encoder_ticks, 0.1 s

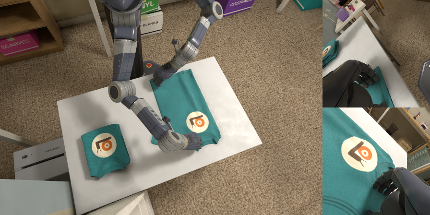R joints 63 51 -52 57 72 -79 -75, 527 -429 16, 5 -4 -100, 65 76 0, 46, tips 15 16 124, 21 77 125, 4 78 126, -13 78 121, -27 79 110. L joints -8 52 -80 81 79 -67 -51, 245 -182 16, 0 0 -100, 65 76 0, 46, tips 15 -17 124, 21 -77 125, 4 -77 125, -13 -78 122, -28 -80 109. Torso joints 567. Base. Camera 478 -675 922, -16 35 -92, 87 50 4
2760,2631,1460,2698,2866,1150,1199,46,15,16,124,21,77,125,4,78,126,-13,78,121,-27,79,110,1952,2641,1140,2964,2944,1286,1470,46,15,-17,124,21,-77,125,4,-77,125,-13,-78,122,-28,-80,109,567,0,0,2048

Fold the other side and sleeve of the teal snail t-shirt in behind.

2756,2631,1460,2689,2866,1154,1194,46,15,16,124,21,78,125,4,77,126,-13,78,122,-27,79,110,1951,2639,1140,2960,2943,1287,1467,46,15,-17,124,21,-78,125,4,-78,126,-13,-78,122,-28,-80,109,567,0,0,2048
